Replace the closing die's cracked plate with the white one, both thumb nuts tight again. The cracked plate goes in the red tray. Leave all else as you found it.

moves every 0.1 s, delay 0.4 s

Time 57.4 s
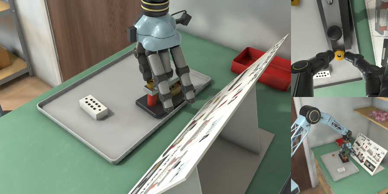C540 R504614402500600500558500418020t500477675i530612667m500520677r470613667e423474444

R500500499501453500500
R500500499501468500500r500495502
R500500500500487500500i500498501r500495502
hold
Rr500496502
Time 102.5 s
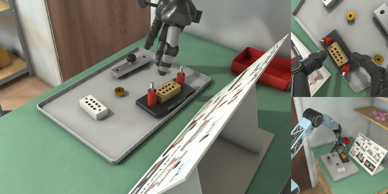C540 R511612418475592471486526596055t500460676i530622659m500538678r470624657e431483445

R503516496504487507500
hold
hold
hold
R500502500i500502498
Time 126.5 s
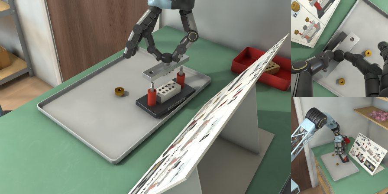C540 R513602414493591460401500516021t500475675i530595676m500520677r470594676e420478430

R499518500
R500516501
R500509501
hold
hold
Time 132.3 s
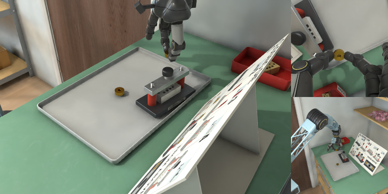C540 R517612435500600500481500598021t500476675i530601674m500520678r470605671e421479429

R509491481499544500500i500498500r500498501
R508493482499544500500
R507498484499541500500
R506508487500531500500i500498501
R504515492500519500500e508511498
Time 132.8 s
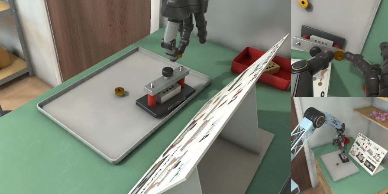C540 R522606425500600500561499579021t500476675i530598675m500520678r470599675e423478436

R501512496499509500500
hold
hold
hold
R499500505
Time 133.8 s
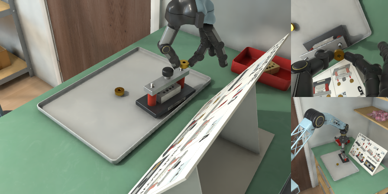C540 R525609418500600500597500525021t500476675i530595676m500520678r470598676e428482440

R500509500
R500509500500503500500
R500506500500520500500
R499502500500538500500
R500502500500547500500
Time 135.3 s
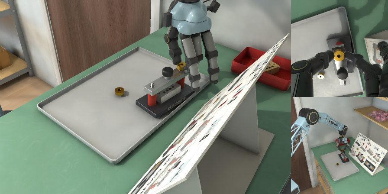C540 R524614421501600501541500409020t500476675i530595676m500520677r470598676e434482456

hold
hold
Rt500510497m500484495
R501500500500496500500t500503499m500494498
R501497500500481500500t500499500m500500501
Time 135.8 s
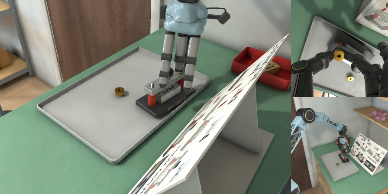C540 R524614421501600500471501404020t500476675i530595676m500520677r470598676e436483464

R501494501500465500500m500501500
R501494501500456500500t500499500
R500496500500453500500m500500499
R499498500501453501500t500498500m500500499
R499499500501453501500t500499500
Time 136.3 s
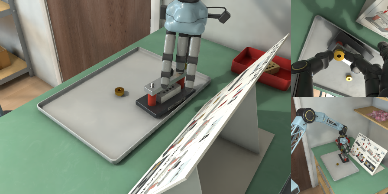C540 R524613421500600500483500402023t500475675i530595676m500521678r470598676e436483463

R500499500501453500500i500507497m500502500r500506497
R500501500500454500500i500517491m500503500r500515491
R500502500500454500500i500517491r500515491
R500503500501454500500i500516490r500514491
R500503500501453500500t500499500i500512491r500513490
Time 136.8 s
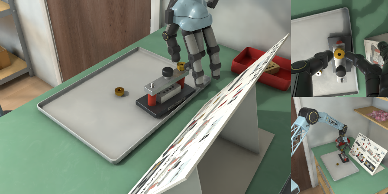C540 R524611421500600500564500423026t500473675i530595676m500522678r470598676e432481454

R500504500500457500500i500509492r500510492
R500503500500473500500i500508493
Rr500505496
Rr500505496
Ri500502498r500504496
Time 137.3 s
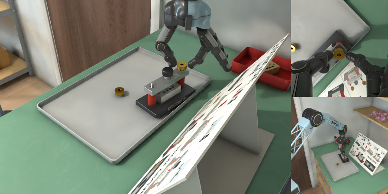C540 R524612421500600500600500501028t500473675i530615665m500525678r470617664e429482443

Rt500501500m500499500
R499500500t500504500m500496500r500502498
R499499501
R499499501500501500500t500504500i500501500m500496500
R500500500500503500500t500501499
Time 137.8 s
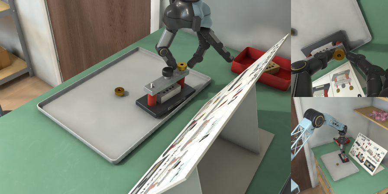C540 R524613421500600500597500525029t500472676i530623658m500525678r470623659e429482441

R500500500500514500500t500506498i500496504m500489496r500501499
R500500500500527500500t500511496i500493506m500481493r500496503
R500500500500537500500t500514495i500493506m500479491r500493506
R500500500500543500500i500492506m500479492r500492506
R499500500500546500500i500492506r500494504
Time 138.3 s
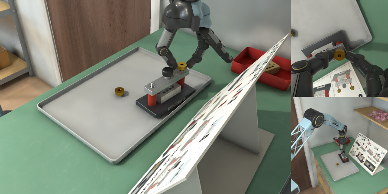C540 R524613421500600500597500523025t500475676i530625656m500523678r470622660e429482441

R499500501499547500500i500492506r500495503
R500499501499547500500i500492505r500494504
R500499500500547500500t500513496i500492505r500493504
R500500500500547500500i500492505r500493504
R500499500499546500500i500492505
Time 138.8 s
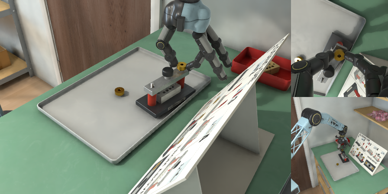C540 R524613421500600501589500455021t500476675i530615665m500521677r470612668e431482449

R500499501499546500500i500493504r500495502
R500500501500543500500
R500500500500527500500r500496502
Ri500498501r500495502
R500499500500501500500
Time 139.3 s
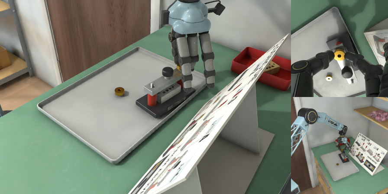C540 R524613421500600500521500402021t500476675i530604672m500521677r470603673e435482459

hold
Rt500509497m500484494
Rt500503499m500494498r500501500
R500499500500497500500t500499500i500501500m500501500
R500497500500486500500
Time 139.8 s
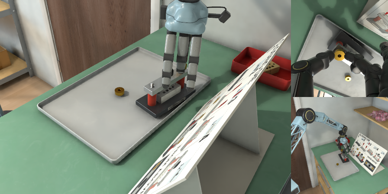C540 R524613421500600501479501402021t500477675i530598675m500521678r470595676e436483464

R500495500500473500500t500499500r500501500
R499495500500462500500t500499500m500501500
R499497500500456500500t500498500i500499500
R500498500501454500500i500504497m500502500r500505497
R500499500501453500500
R500500499500453500500i500511494r500511494
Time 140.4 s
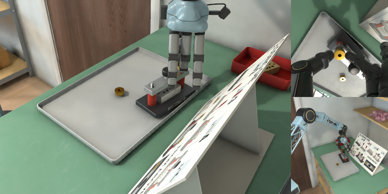C540 R524612421500600500500500400024t500475675i530599675m500523678r470596676e435482462

R500501500500454500500t500499500i500515490r500516490
R500501500501454500500i500515490r500516489
R499502500501453501500i500511492m500501500r500514489
R499504500500453500500i500510492r500510492
R500504500500457500500t500499500r500507494
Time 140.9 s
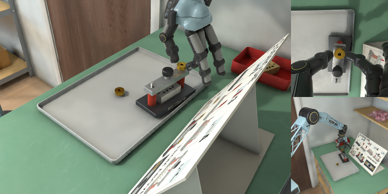C540 R524611421500600500577500436028t500474675i530604672m500525678r470602673e432481452

R500502499500474500500i500504496r500504497
R500501499500491500500r500503498
Ri500502498
R500500501
Rt500501500m500499500
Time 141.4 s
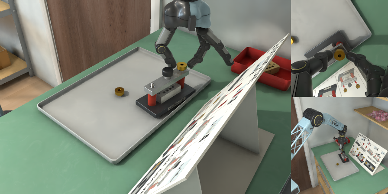C540 R524613422500600500599500517029t500473676i530622659m500526678r470622659e429482442

Rt500504500m500495500
R500499501501501500500
Rt500504500m500495500
R500500500500503500500t500501500m500499500
R500501500500514500500t500505498i500501499m500491497r500498502
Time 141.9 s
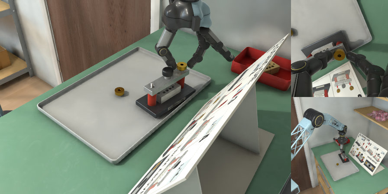C540 R524613421500600500597500525030t500472676i530622660m500525678r470625657e429482441

R500501500500527500500t500510496i500497502m500483493r500494505
R500500499499537500500t500514495i500493505m500478491r500491508
R500500500499544500500i500492506m500480492r500492507
R499499500500546500500i500495504m500480492r500492506
R499499500500546500500i500498501r500492506
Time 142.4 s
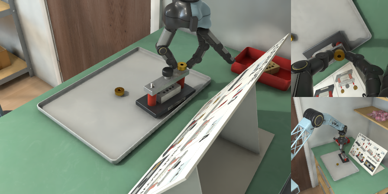C540 R524613422500600501600500510022t500475675i530621660m500521678r470624658e429482442

R499499500500547500500r500493505
R499499500499547500500i500499500
R499499500499547500500i500495503
R499499500500547500500i500493504
R499499500500546500500
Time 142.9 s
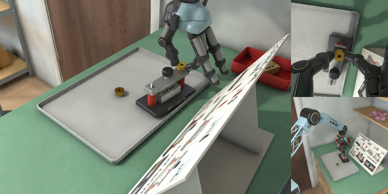C540 R524613421500600501574500433020t500477675i530609670m500520677r470609669e432482451

R499499501500543501500i500495503
R499499501499527501500i500496502
R499499501499509500500
R499499501
Ri500498501m500479492
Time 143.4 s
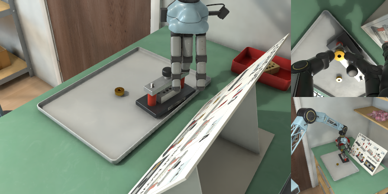C540 R524614421500600501495501400020t500477675i530602673m500521677r470606671e435483462

Rt500509497m500484494r500501499
Rt500503499i500499500m500494498r500501500
R499498500500497500500t500499500i500501500m500500499
R499496500501485500500m500501500r500502499
R499494500501472500500t500499500
R500495500500462500500t500499500r500499501
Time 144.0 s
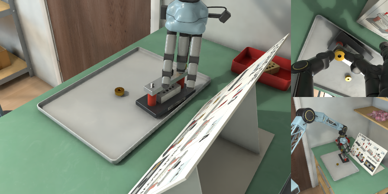C540 R524614421500600500479500402020t500477675i530598675m500521678r470605672e436484465

R500498500500456500500t500498500m500500499r500499500
R500499501501453500500m500501500
R500499500501453500500t500499500m500501500
R500499499500454500500t500499500i500510494m500502500r500511493
R500501500500454500500t500499500i500512492m500502500r500511493
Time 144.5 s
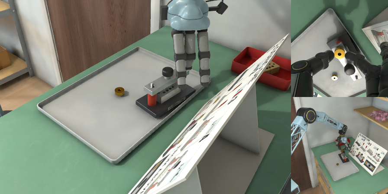C540 R524612422500600500524500403024t500476675i530599675m500523678r470606671e434482461

R499502500501453500500i500519486r500518487
R499502500501453500500t500499501i500516488r500511492
R500503500500454500500i500513490
R500504500500457500500t500499500i500508494r500505496
R500503500500473500500t500499500r500505496
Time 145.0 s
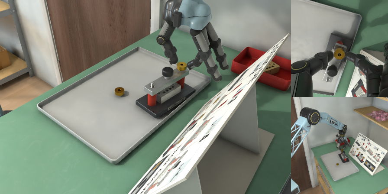C540 R524612422500600500591500457028t500474675i530608670m500525678r470609670e431481451

Rr500505496
R500500500500499500500r500505496
R500500500r500505496
hold
Rt500502500m500499500
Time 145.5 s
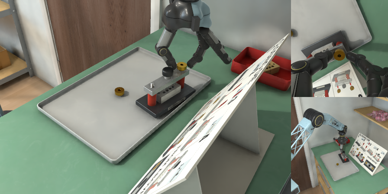C540 R524613421501600500597499525029t500472676i530625657m500525678r470619662e429482442

Rt500505500m500496500r500502498
R500500500500501501500
Rt500505500m500496500
R500500500500503500500t500502499
R500500500500514500500t500508497i500498502m500490496r500499500
R500501500500527500500t500513495i500494505m500482493r500496503
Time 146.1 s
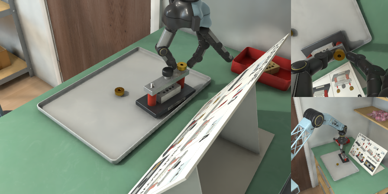C540 R524613421500600500597500525027t500474676i530624657m500524678r470623659e429482441

R500501500500537500500t500514495i500491508m500479492r500493506
R500500500499544500500t500514495i500491507r500493505
R500500500499546500500i500492506r500495504
R500499500499547500500i500492506r500496503
R500499500500547500500i500492505r500494504
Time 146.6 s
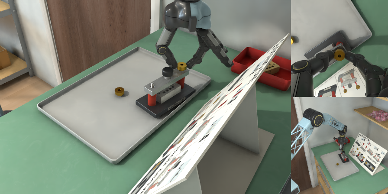C540 R524613421500600500600500503022t500476676i530623659m500522677r470618663e430482444

R500500500500546500500i500492505r500497502
R500500500499546500500i500496502
R500500500499547500500i500495503r500499501
R499500500499547500500i500495503
R499499500499543500500
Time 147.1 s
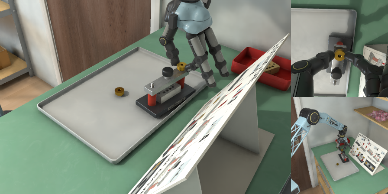C540 R524613421500600501567501426021t500477675i530610669m500521677r470610669e433482454

R500499500499527500500i500497502m500480492r500501500
hold
hold
Ri500501499
Rt500510497i500501499m500484495
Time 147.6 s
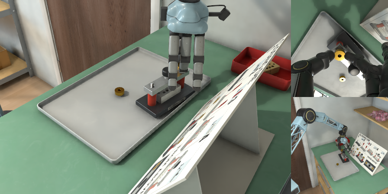C540 R524614421500600500487500401021t500477675i530602674m500521677r470607671e436484464

Rt500503499m500495498
R499499500500497500500t500499500i500500501m500501500
R499497500500486500500
R499494499501473500500t500499500i500499501
R500495500501462500500t500499500m500501500
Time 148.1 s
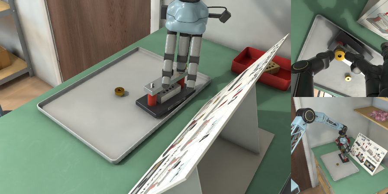C540 R524614421500600500479500402021t500477675i530601674m500522677r470607671e437484465

R500497500501456500500t500498500i500501499
R500499501501454500500t500497500i500509494r500508494
R500499500500454500500i500510493m500501500r500507495
R500500499500453500500i500513492m500501500r500513490
R500501500501453500500i500514490m500501500r500512491
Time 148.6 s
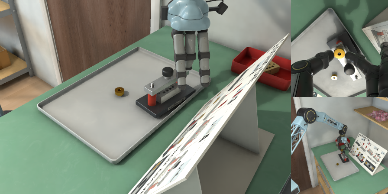C540 R524612421500600500525500403025t500475676i530600675m500523678r470607671e435482461

R500501500501454500500i500514489r500509493
R500502500501454500500
R500503500501453500500i500506495m500501500r500505496
R500504499500457500500r500505496
R499503500500474500500r500505496
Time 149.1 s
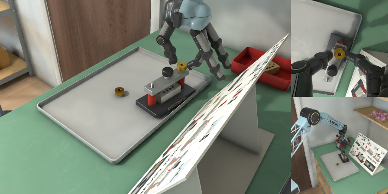C540 R524612421500600500591500458029t500473676i530617664m500525678r470617664e431481451

R499501501500491500500
R500500500
hold
Rt500501500m500499500
Rt500504500m500496500
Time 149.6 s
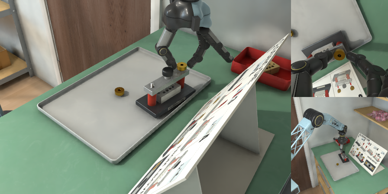C540 R524613422500600500597500524030t500473676i530625657m500526678r470623658e429482442

R500500500500501500500
Rt500504500m500496500
R500500500500503500500t500500501m500501500
R500500500500514500500t500505498i500499501m500493497r500498502
R500501500500526500500t500510496i500495504m500484494r500494505
R500501500500537500500t500514494i500491507m500479492r500493506
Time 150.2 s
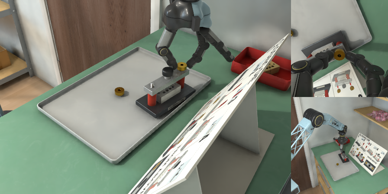C540 R524613421500600500597500524025t500475676i530625657m500523678r470625657e429482442

R500500500500544500500t500513495r500493506
R500500500500547500500i500492506r500492506
R500500500499547500500i500492506r500492506
R500499500499546500500i500492505r500492506
R500499500499546500500i500492505r500492505
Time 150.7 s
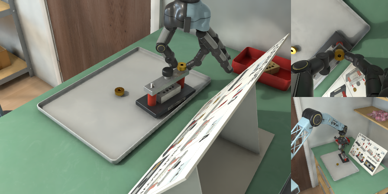C540 R524614421500600500598500479020t500477675i530618662m500521677r470619662e430482446

R500500500500547500500i500492505
R500500500500547500500i500492505r500497502
R500499500499546500500i500492505r500496502
R500499500499543500500
R500499500499527500500
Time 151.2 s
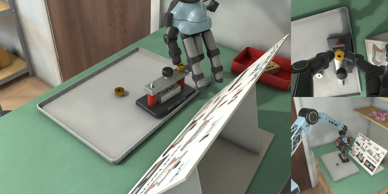C540 R524614421500600500546500411020t500477675i530607670m500520677r470608670e434482456

Rm500481493r500497502
R500499500500501500500r500496502
hold
Rt500510497m500485495r500499500
R500499500500499500500t500503499m500495499r500502499
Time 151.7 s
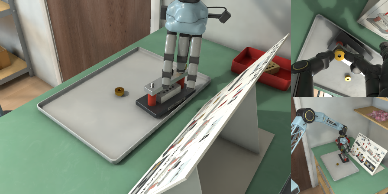C540 R524614421500600500479500402020t500477675i530598675m500521677r470602673e437484465

R500499500500497500500t500499500m500501500r500503499
R500497500500486500500
R500495500500473500500t500499500
R499495500501462500500t500499500m500500499
R499497500501456500500
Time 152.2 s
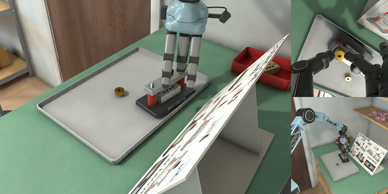C540 R524614421500600500480500402021t500477675i530598675m500521677r470600674e437484465

R500499500500454500500
R500499500500453500500t500498500i500512493m500502501r500510493
R500500500501453500500i500515491r500512492
R500501499501453500500i500515490m500502501r500513491
R500501500501454500500t500499500i500513491r500514489
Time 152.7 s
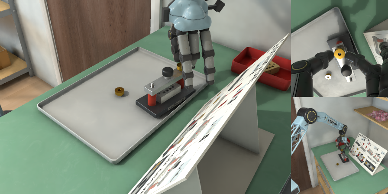C540 R524612421500600500541500409024t500475675i530598675m500523677r470601674e434482459

R500502501500454500500i500512491m500501500r500512491
R499503500500454500500t500499500i500510492r500509493
R499504499501457500500
R500503499501473500500i500503497r500501499
hold
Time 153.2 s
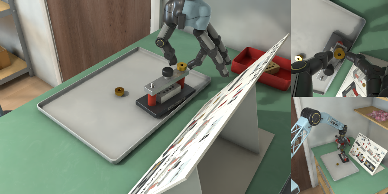C540 R524612421500600500597500474028t500473675i530617664m500524678r470617663e431481449

R500500501500499500500
Ri500503497r500503497
Rt500501500i500503497m500499500r500503497
Rt500504500m500496500
R500500501500501500500
